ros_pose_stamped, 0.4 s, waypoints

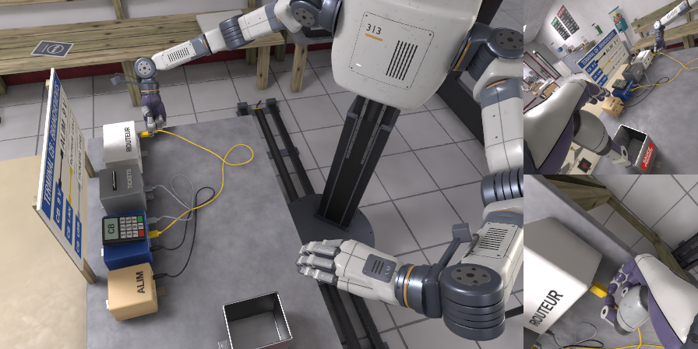R 330 -625 854, 70 64 -31, -20 -24 -95, 0, tips 18 35 107, 19 50 109, 7 45 62, -10 44 55, -22 42 50. L 651 93 1179, -11 -33 -94, -2 94 -33, 96, tips 15 12 123, 21 -106 124, 4 -106 125, -13 -107 122, -28 -104 102. Base. Camera 976 84 1774, -58 -26 -77, -47 88 6
right_pose: {position: {x: 0.3300, y: -0.6249, z: 0.8543}, orientation: {x: -0.746, y: 0.312, z: -0.249, w: 0.533}}
right_gripper: {position: 0.0000}
right_thumb: {thumb_x: 0.0177, thumb_y: 0.0351, thumb_z: 0.1067}
right_index: {index_x: 0.0190, index_y: 0.0505, index_z: 0.1092}
right_middle: {middle_x: 0.0069, middle_y: 0.0454, middle_z: 0.0620}
right_ring: {ring_x: -0.0098, ring_y: 0.0435, ring_z: 0.0554}
right_little: {little_x: -0.0219, little_y: 0.0420, little_z: 0.0504}
left_pose: {position: {x: 0.6513, y: 0.0929, z: 1.1792}, orientation: {x: 0.002, y: -0.984, z: 0.167, w: 0.059}}
left_gripper: {position: 0.0960}
left_thumb: {thumb_x: 0.0151, thumb_y: 0.0120, thumb_z: 0.1231}
left_index: {index_x: 0.0211, index_y: -0.1057, index_z: 0.1242}
left_middle: {middle_x: 0.0040, middle_y: -0.1062, middle_z: 0.1253}
left_ring: {ring_x: -0.0125, ring_y: -0.1069, ring_z: 0.1216}
left_little: {little_x: -0.0281, little_y: -0.1044, little_z: 0.1022}
base: {forward: 0.0000, left: 0.0000, turn_left: 0.000}

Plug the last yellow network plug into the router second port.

right_pose: {position: {x: 0.3344, y: -0.6284, z: 0.8556}, orientation: {x: -0.746, y: 0.312, z: -0.249, w: 0.533}}
right_thumb: {thumb_x: 0.0202, thumb_y: 0.0541, thumb_z: 0.0947}
right_index: {index_x: 0.0237, index_y: 0.0315, index_z: 0.0923}
right_middle: {middle_x: 0.0069, middle_y: 0.0454, middle_z: 0.0630}
right_ring: {ring_x: -0.0098, ring_y: 0.0437, ring_z: 0.0551}
right_little: {little_x: -0.0214, little_y: 0.0417, little_z: 0.0508}
left_pose: {position: {x: 0.6516, y: 0.0926, z: 1.1791}, orientation: {x: 0.002, y: -0.984, z: 0.167, w: 0.059}}
